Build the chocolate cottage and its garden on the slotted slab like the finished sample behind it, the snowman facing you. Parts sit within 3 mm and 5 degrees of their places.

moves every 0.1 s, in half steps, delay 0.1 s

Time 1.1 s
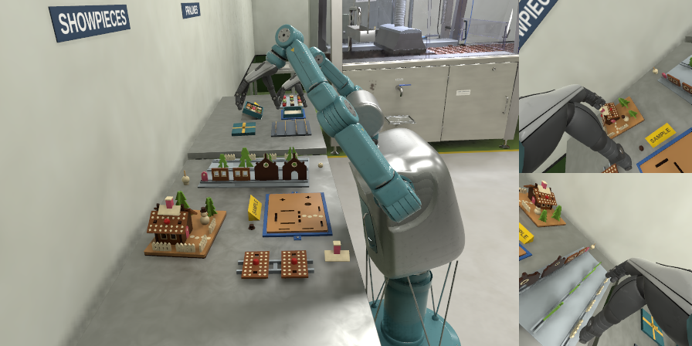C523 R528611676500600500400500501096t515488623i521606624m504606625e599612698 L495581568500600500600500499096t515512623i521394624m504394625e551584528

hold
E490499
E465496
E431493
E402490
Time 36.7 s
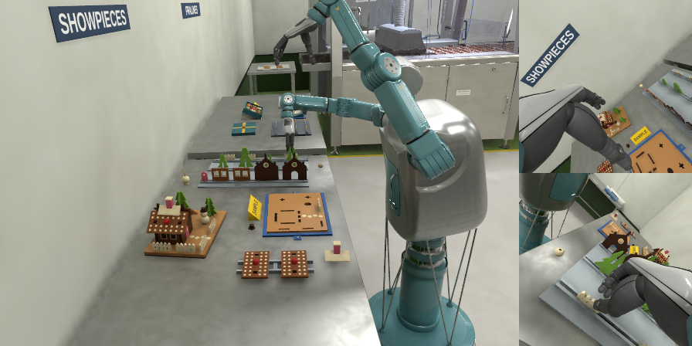C523 R527666695500600499489499401014t515532625i521562626m504561626e595627718 L527553592494600500600506496096t515512623i521394624m504394625e589561561

hold
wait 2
R500502500
R500504500
R500514500
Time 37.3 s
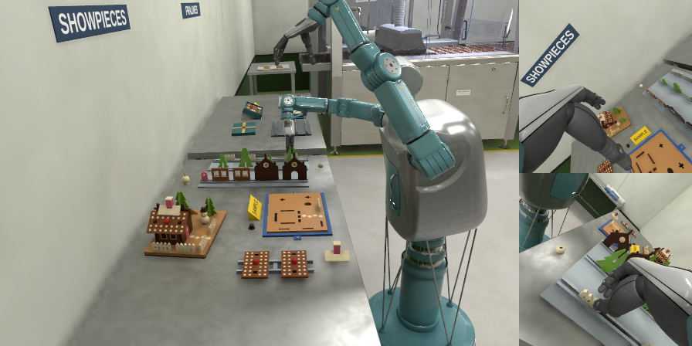C523 R527667695500600500489500401014t515532625i521562626m504561626e595627718 L527553592494600500600506496096t515512623i521394624m504394625e589561561

R502522500
R502528500e502500502
R500528500
R500518500
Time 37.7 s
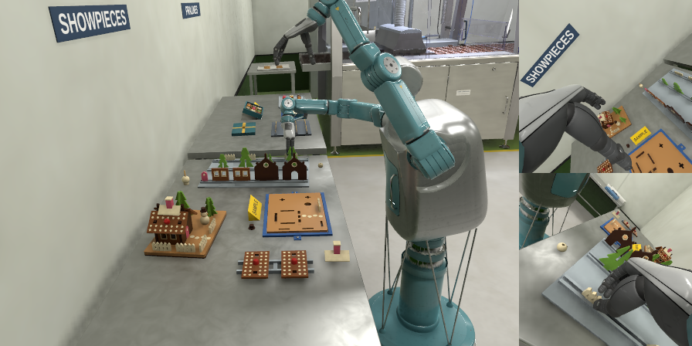C523 R527671695500600500489500401014t515532625i521562626m504561626e595628718 L527553592494600500600506496096t515512623i521394624m504394625e590561561

R500510498
hold
hold
Rt500505500i500496500m500496500
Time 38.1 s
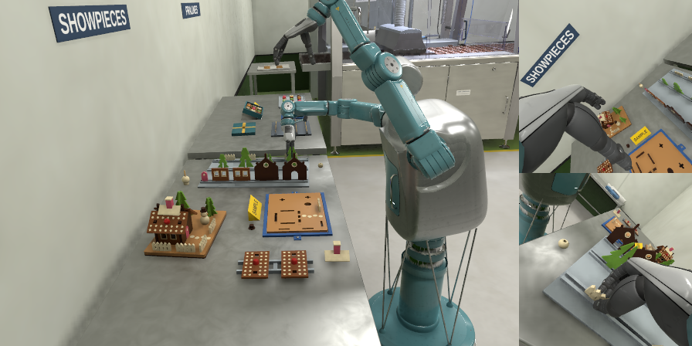C523 R527674695500600500489500401014t515532625i521562626m504561626e595628718 L527553592494600500600506496096t515512623i521394624m504394625e590561561

Rt500507500i500494500m500494500
Rt500507500i500494500m500494500
Rt500507499i500494499m500494499
Rt500501499i500494499m500498499
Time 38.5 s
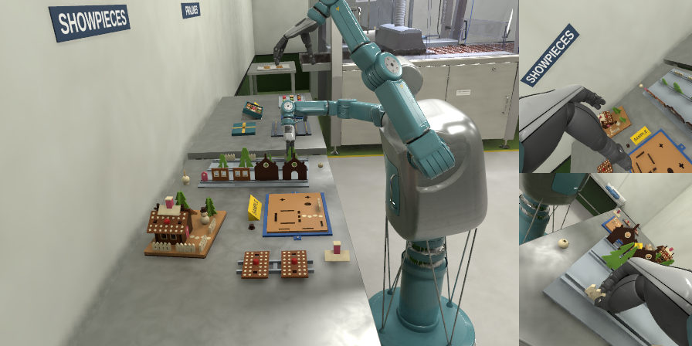C523 R527674695500600500489500401003t515537625i521556626m504556626e595628718 L527553592494600500600506496096t515512623i521394624m504394625e590561561

Rt501506498i500496499m500498499
R500496500t501511496i500495498m500497498
R500488502t501514495i500494497m500496498
R500478502t501513496
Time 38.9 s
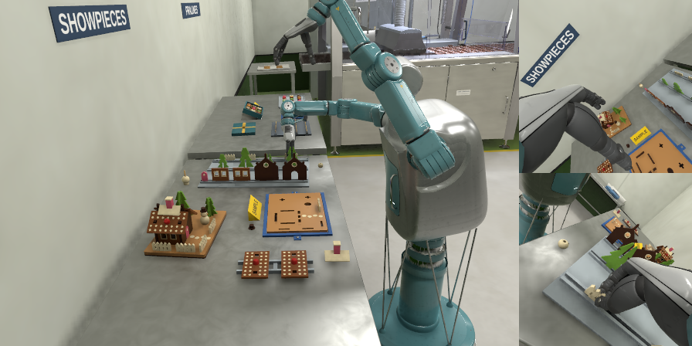C523 R527673695500600500489500401001t515538625i521555626m504555625e595628718 L527553592494600500600506496096t515512623i521394624m504394625e590561561

R500476500
R500478500
R500484500
R500490500
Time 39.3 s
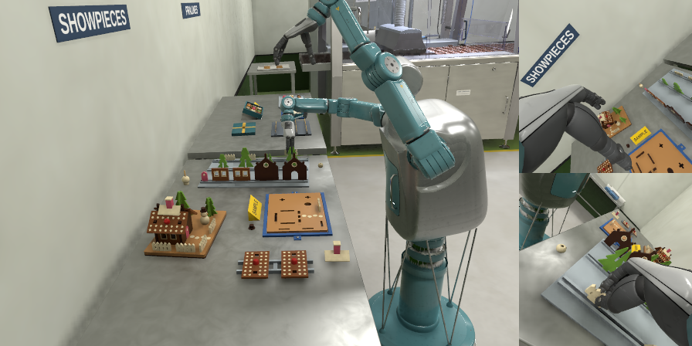C523 R527669695500600500489500401001t515539625i522555625m504555625e595627718 L527553592494600500600506496096t515512623i521394624m504394625e590561561

hold
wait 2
R500498500
R500492500
R500478500
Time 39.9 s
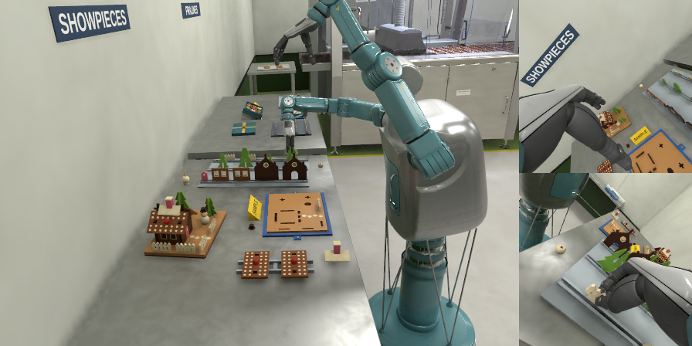C523 R527668695500600500489500401001t515539625i522555625m504555625e595626718 L527553592494600500600506496096t515512623i521394624m504394625e590561561

R500462500
R500440500
R500422500
R500408500
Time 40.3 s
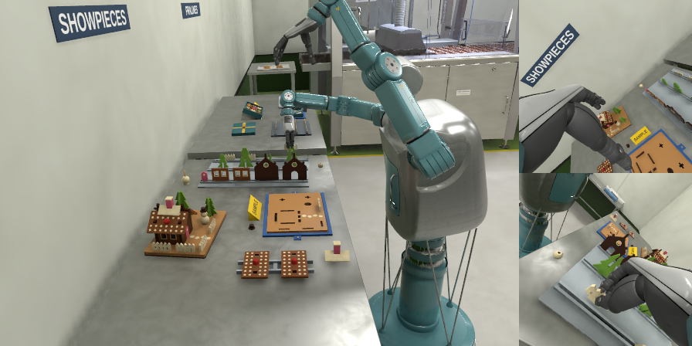C523 R527660695500600500489500401001t515539625i522555625m504555625e594624718 L527553592494600500600506496096t515512623i521394624m504394625e590561561

R500404500
R500406498e478460487
R500414500e479458485
R500432500
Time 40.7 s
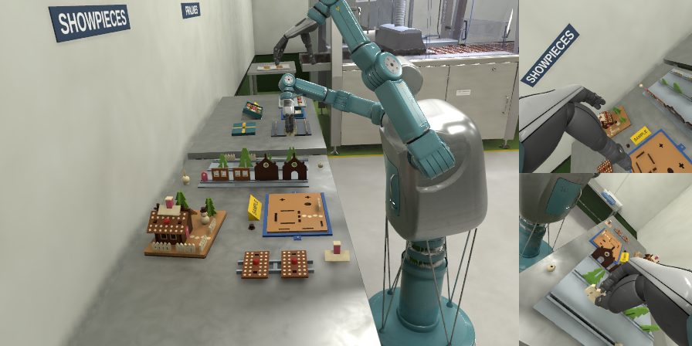C523 R527641695500600500489500401001t515539625i522555625m504555625e591618716 L527553592494600500600506496096t515512623i521394624m504394625e590561561

R500452500
R500474500
R500488500
R500496500
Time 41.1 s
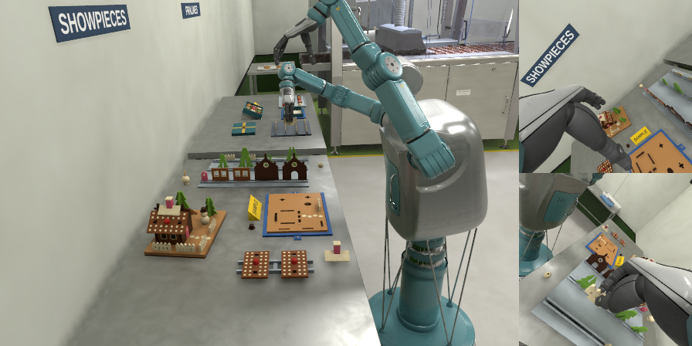C523 R527630695500600500489500401001t515539625i522555625m504555625e588613713 L527553592494600500600506496096t515512623i521394624m504394625e590561562

hold
hold
hold
B501496506
B501489516
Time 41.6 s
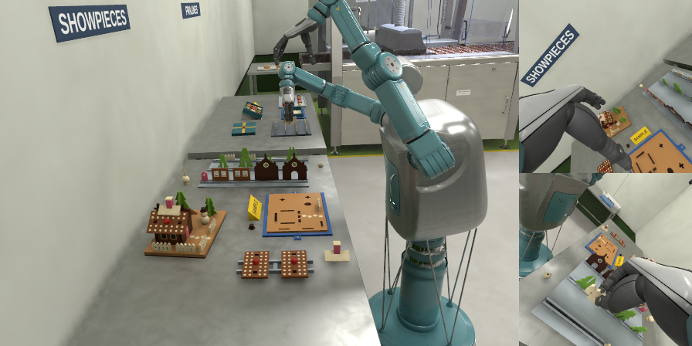C523 R527629695500600500489500401001t515539625i522555625m504555625e588612713 L527553592494600500600506496096t515512623i521394624m504394625e590561562

B502481528
B502474539
B503468549
B505462558
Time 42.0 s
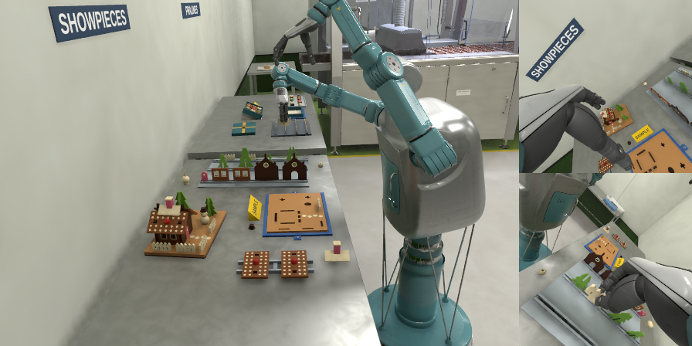C523 R518630693500600500497500400001t515539625i522555625m504555625e578612715 L527553590494600500600506503096t515512623i521394624m504394625e592561564

B506457566
B506453571
B507450575
B507449577
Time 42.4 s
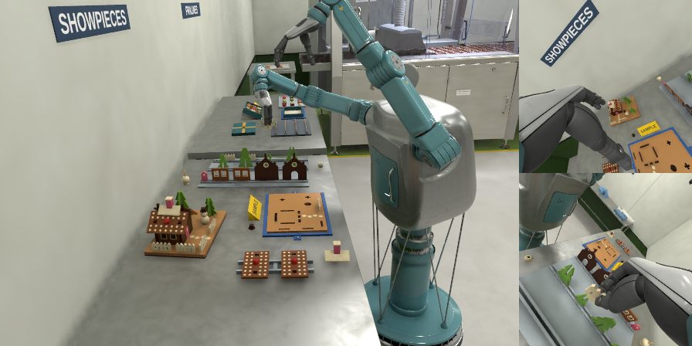C523 R499630684500600500516500401001t515539625i522555625m504555625e552612717 L526553584494600499597506523096t515512623i521394624m504394625e596561572

B507449578
B507450577
B507451574
B506455568
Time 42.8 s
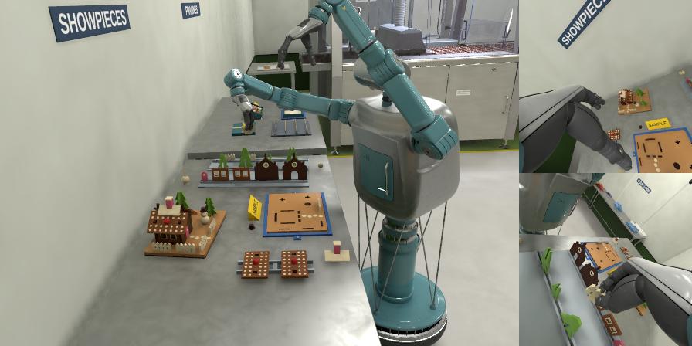C523 R475630665501600500542500409001t515539625i522555625m504555625e515612711 L528553577495600497588506547096t515512623i521394624m504394625e598561584

B505459562
B504464554
B503470545
B503478534
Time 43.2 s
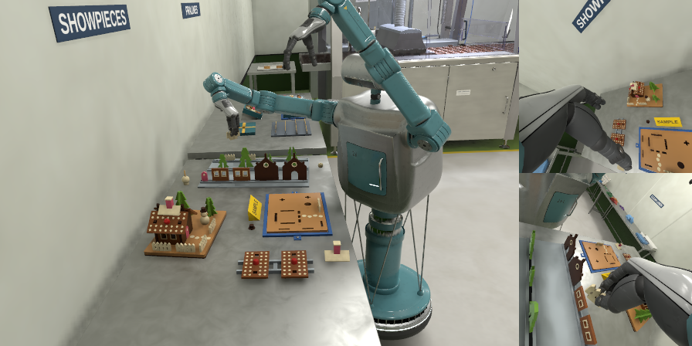C523 R464630651501600500556500417001t515539625i522555625m504555625e499612704 L530553573495600496579506561096t515512623i521394624m504394625e598561590

B502485524
B501492512
hold
hold
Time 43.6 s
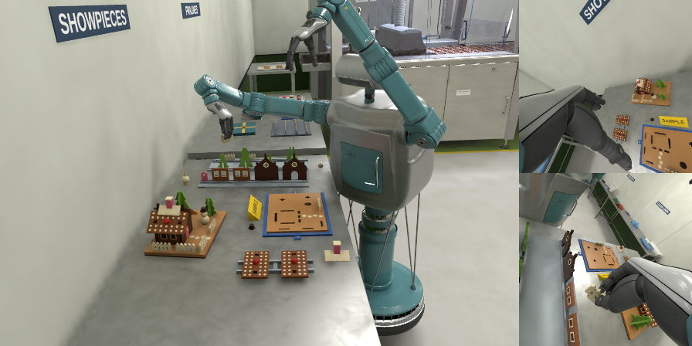C523 R459630644501600500562500422001t515539625i522555625m504555625e489612699 L531553570496600496574506567096t515512623i521394624m504394625e598561593

hold
hold
hold
hold
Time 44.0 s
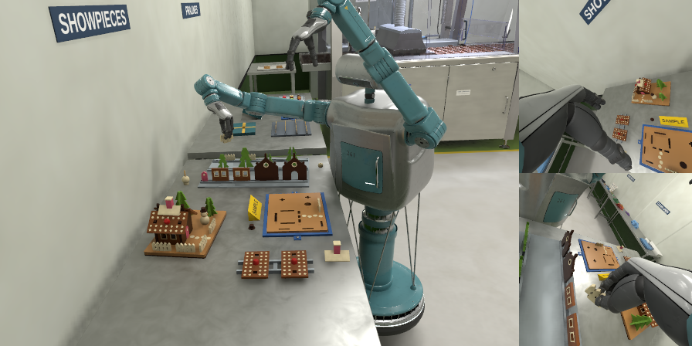C523 R459630644500600500562500422001t515539625i522555625m504555625e490612699 L531553571496600496574506567096t515512623i521394624m504394625e598561593

hold
R501500498i499492497
R503500495
R513504482498504499500
R524508466497506498500
R537518445493510495500
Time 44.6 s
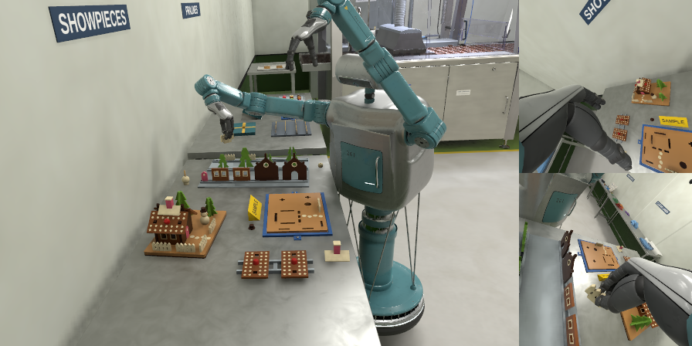C523 R460630642501600500561499421001t515539625i521555625m504555625e490613700 L531553571496600496574506567096t515512623i521394624m504394625e598561593

R548526429493514493500
R555530419493516493500
R560532413491516491500e498518499
R561536411490516493500e497516493
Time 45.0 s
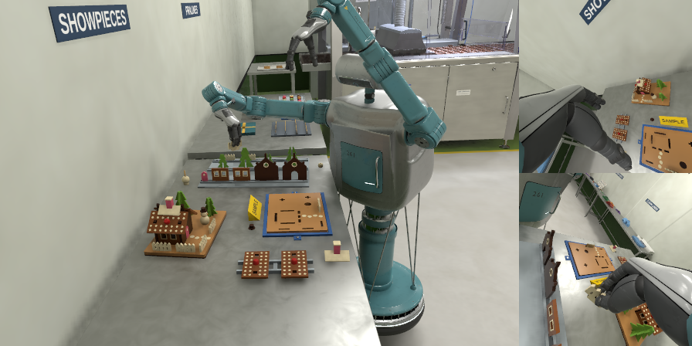C523 R469635629504600496554494416001t515539625i521555625m504555625e489617700 L531553571496600496574506567096t515512623i521394624m504394625e598561593

R561536411490516493500e497518488
R562536409490516493500e497520480
R562536409491516491500e496518475 Le500500503
R561536411491518491500
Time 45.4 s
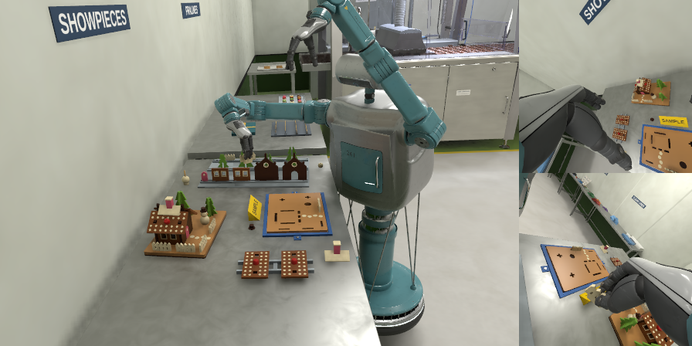C523 R482642610508599489544486411001t515539625i521555625m504555625e489620698 L531553571496600496574506567096t515512623i521394624m504394625e598561594

R562536409490518493500
R562536409490516493500
R564536410490516493500
R562536409490518493500e498512447
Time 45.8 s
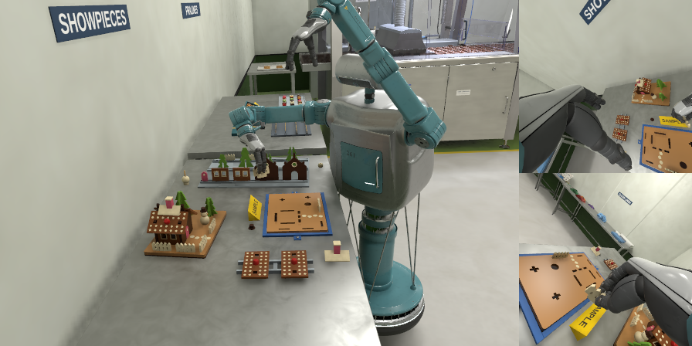C523 R496650589512597481530478407001t515539625i521555625m504555625e487625687 L531553571496600496574506567096t515512623i521394624m504394625e598561593

R561536411490518493500e501510444 Le500500500
R561536411490516493500e504510436
R562536409490516493500
R562536409490516493500
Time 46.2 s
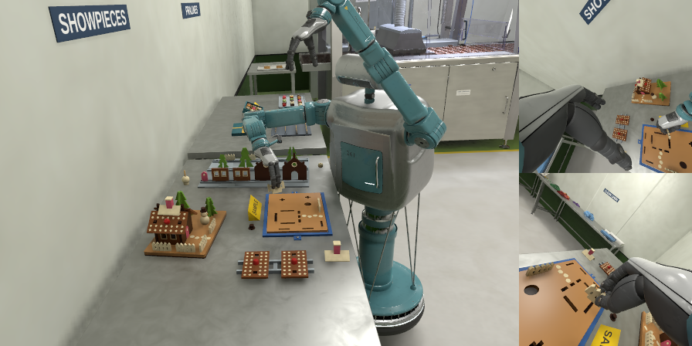C523 R508657572515596475519472406001t515539625i521555625m504555625e488627678 L531553571496600496574506567096t515512623i521394624m504394625e598561593

R562536409490518493500
R560536413490518493500
R558536416490516493500
R548534426492514494500e533534430
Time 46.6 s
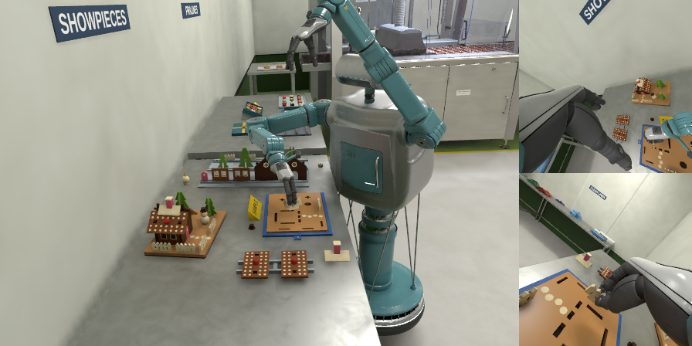C523 R520664553516593467506466406001t515539625i521555625m504555625e491632662 L531553571496600496574506567096t515512623i521394624m504394625e598561592

R537530441493512495500
R524524463
R513520482498504499500
R503510492
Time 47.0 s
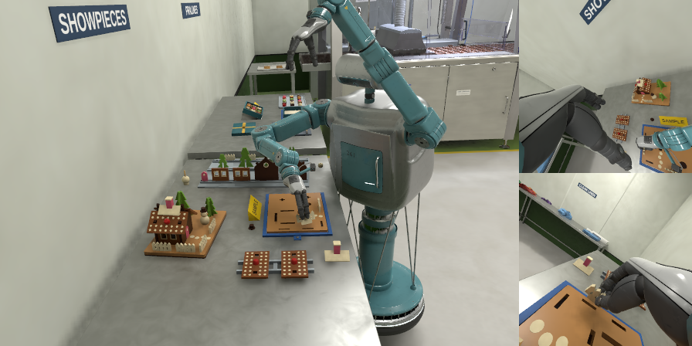C523 R529670541517591462498462408001t515539625i521555625m504555625e497638650 L531553571496600496574506567096t515512623i521394624m504394625e598561593

R501506498
hold
hold
hold
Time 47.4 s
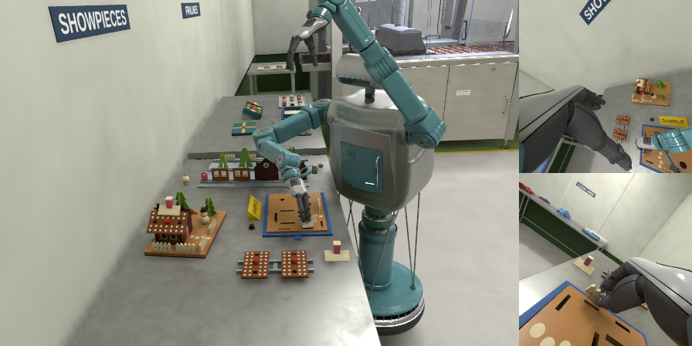C523 R529671540517591461497461408001t515539625i521555625m504555625e498639650 L531553571496600496574506567096t515512623i521394624m504394625e598561593

R499504502
R499506502502500501500
R498508503
R499508504
R500510507
R500510507503500500500
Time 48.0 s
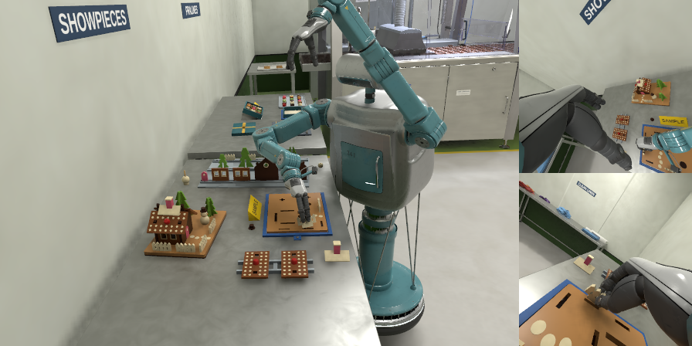C523 R529672541516591461497461408001t515539625i521555625m504555625e497640650 L532553571495600496574506567096t515512623i521394624m504394625e598561593

R499512502510500500500
R498510496519500501500
R501504488526502509500
R508502489527504517500
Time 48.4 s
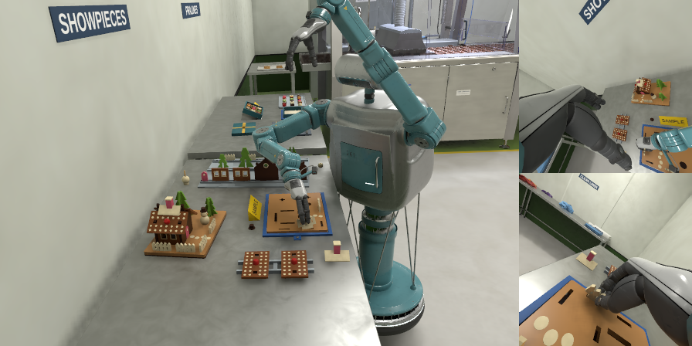C523 R529673541515594469497469405001t515539625i521555625m504555625e498638648 L531553571496600496574506567096t515512623i521394624m504394625e598561593

R507504490522506518500
R505504493515504513500
R502502497509502509500
hold
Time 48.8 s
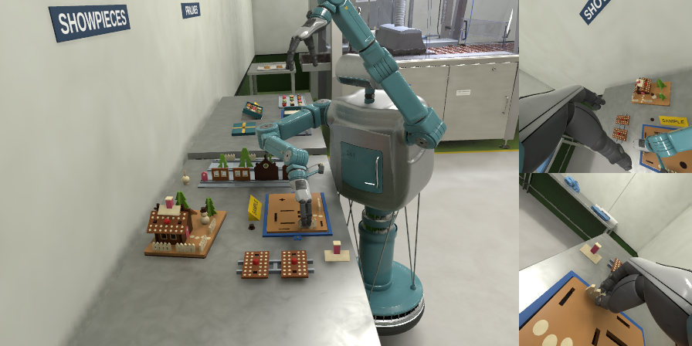C523 R530674539504598483497483401001t515539625i521555625m504555625e502632640 L531553571496600496574506567096t515512623i521394624m504394625e598561593

hold
hold
R501500498503500500500
R501502496509500501500
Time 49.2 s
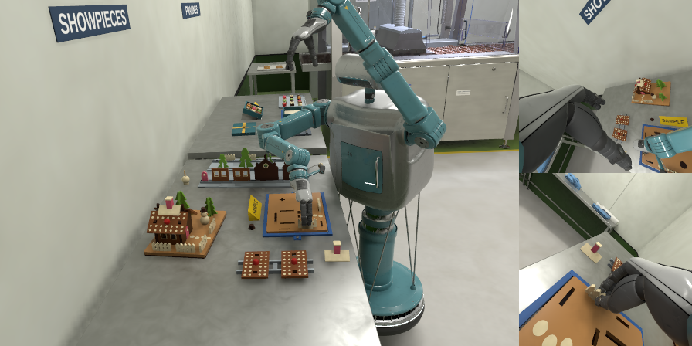C523 R530674539503599484497484401001t515539625i521555625m504555625e502631639 L531553571496600496574506567096t515512623i521394624m504394625e598561593

R500504493517500504500
R501506491523500506500
R501506491521500505500e526476467
R502504494515500503500t501509497i499494498m500497499
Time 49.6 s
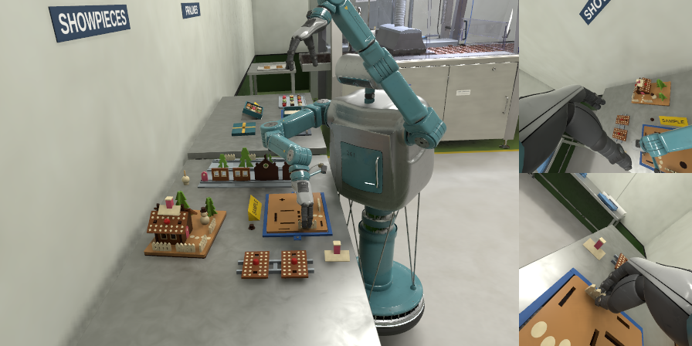C523 R530675538501600496497496400001t515539625i521555625m504555625e506629634 L531553571496600496574506567096t515512623i521394624m504394625e598561593

Rt500503499i500498499m500499499
Rt500499500i500501500m500501500
Rt500499500i500502500m500502500
Rt500498500i500502500m500502500
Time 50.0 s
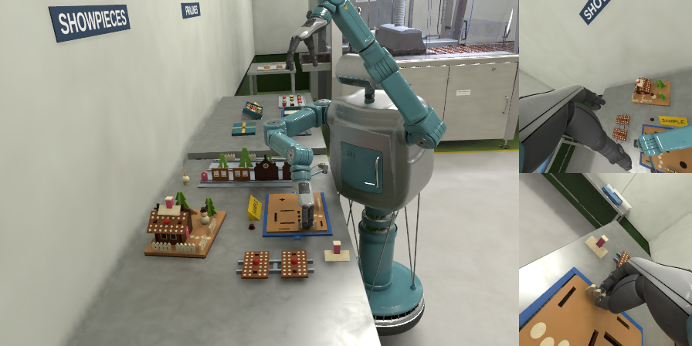C523 R530675538500600501497501400003t515537625i521556625m504556625e508626631 L531553571496600496574506567096t515512623i521394624m504394625e598561592

Rt500498500i500502500m500503500
Rt500495500i500505500m500505500
Ri500504500m500504500
Rt500497500
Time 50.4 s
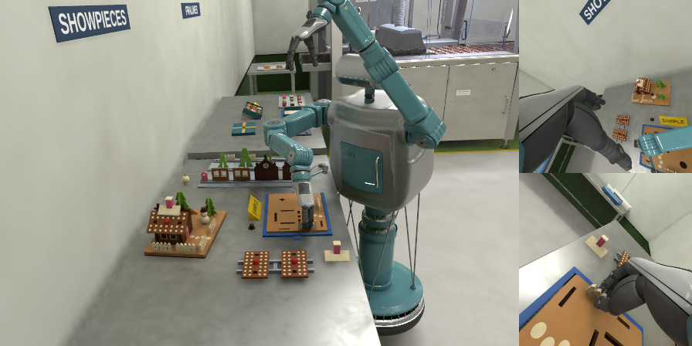C523 R530676538500600501497501400011t515534625i521560625m504560625e508626631 L531553571496600496574506567096t515512623i521394624m504394625e598561592

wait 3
Rt500499500i500502501
Rt500490502i501513503m500507502
Rt500474502i501525503m501522503
Rt501465500i502536499m502535501
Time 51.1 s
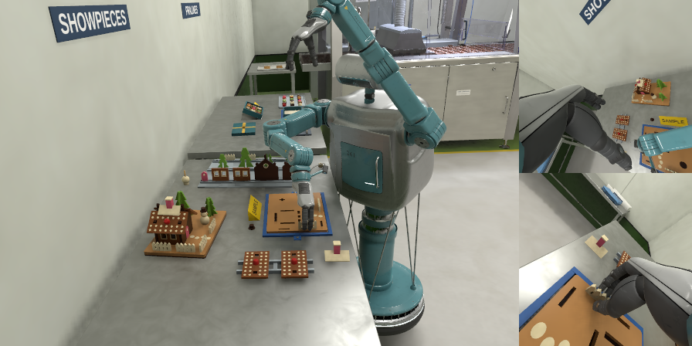C523 R530676538500600501497501400025t515527626i522569628m504566627e508626631 L531553571496600496574506567096t515512623i521394624m504394625e598561592

Rt501466496i502529497m502535498
Ri501520496m502524497
Rt500489497
hold
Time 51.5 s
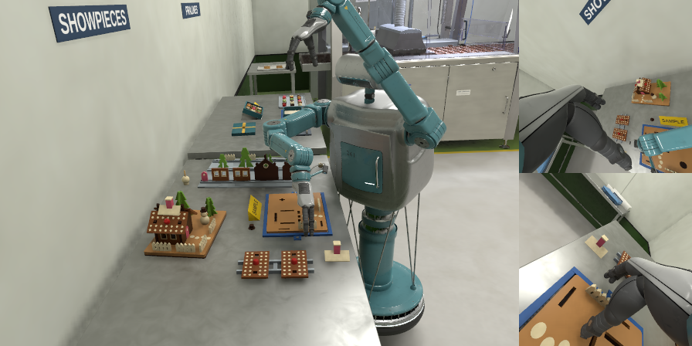C523 R530676538500600501497501400096t515489623i523604625m506605626e508626631 L531553571496600496574506567096t515512623i521394624m504394625e598561592

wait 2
R500498500
R498492499
R496480502
R491470509500502500500t500508502i500497501m500498500
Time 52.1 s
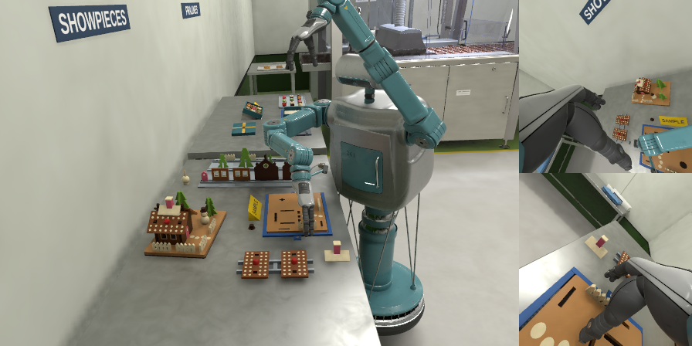C523 R530675538500600501497501400096t515488623i523604625m507606625e508626631 L531553571496600496574506567096t515512623i521394624m504394625e598561592

R478464521500506500500t500514502i500492501m500492500
R460462535500510500500t500516501i500489500m500488500
R440472553500514500500t500512500m500488500
R426484565500518500500t500510500i501496498m500488500e452488567
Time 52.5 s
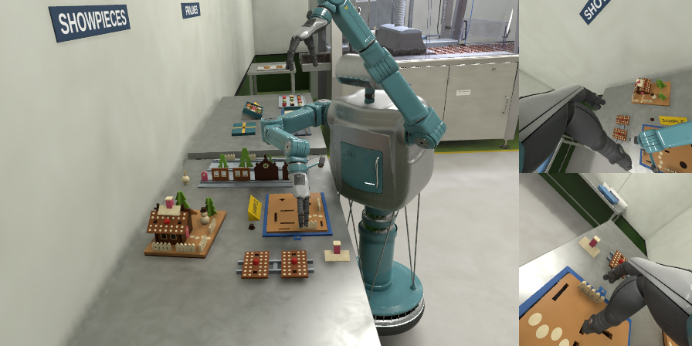C523 R525668542500600501493501400082t515500625i523596627m507599625e504623635 L531553571496600496574506567096t515512623i521394624m504394625e598561592

R418492574500522500500t500511500i501494499m500488500e453490577 Le500500507
R415494577500522500500t500507500i500489500m500488500e456492579
R414498576501522498500t500504500i500488500m500489500e462498581
R414498576503520500500t500503500i500490500m500495500e469498578
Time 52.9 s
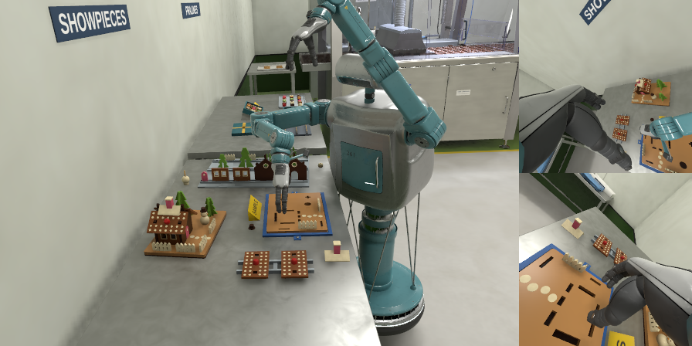C523 R507665559500600500477500403055t515513625i524584625m506582625e493621655 L531553571496600496574506567096t515512623i521394624m504394625e598561593

R415496577502520501500i500495500m500496500e473498579
R415494577500522500500t500503500i500497500e479498578 Le501500498
R414496576500522500500t500500499i500499500e484498577
R414496576500522500500t500504499i500497499m500497499
